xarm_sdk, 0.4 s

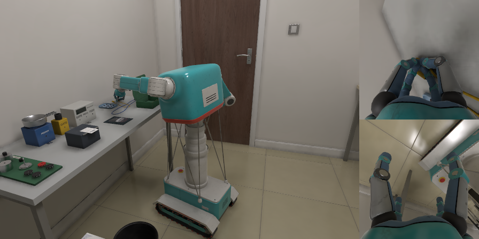R 177 -273 489, 0 0 -100, 0 100 0, 126, tips 0 -73 123, 72 0 123, 0 72 123, -72 0 123. L 724 19 778, 66 -15 -74, -66 -57 -48, 1, tips 0 10 120, 3 0 121, 0 -5 122, -12 0 122. Base. Camera -729 1184 1277, 55 -76 -36, -82 -57 -4
right.set_servo_cartesian([177.2, -273.2, 489.0, -180.0, -0.1, 180.0])
right.set_gripper_position(850)
right.move_thumb(0.0, -72.6, 123.2)
right.move_index(72.4, 0.0, 123.3)
right.move_middle(0.0, 72.4, 123.3)
right.move_ring(-72.4, 0.0, 123.3)
left.set_servo_cartesian([723.9, 19.2, 778.1, -146.8, -28.4, -66.4])
left.set_gripper_position(7)
left.move_thumb(0.0, 9.6, 120.2)
left.move_index(3.0, 0.0, 121.3)
left.move_middle(0.0, -4.9, 122.2)
left.move_ring(-12.5, 0.0, 121.8)
base.move(0.0, 0.0, 0.0)

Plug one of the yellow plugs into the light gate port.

right.move_index(72.3, 0.0, 123.3)
right.move_ring(-72.3, 0.0, 123.3)
left.set_servo_cartesian([723.4, 20.4, 785.0, -147.1, -28.3, -66.2])
left.set_gripper_position(0)
left.move_thumb(0.0, -19.4, 92.3)
left.move_index(-36.4, 0.0, 66.2)
left.move_middle(0.0, 35.1, 67.2)
left.move_ring(29.1, 0.0, 72.4)
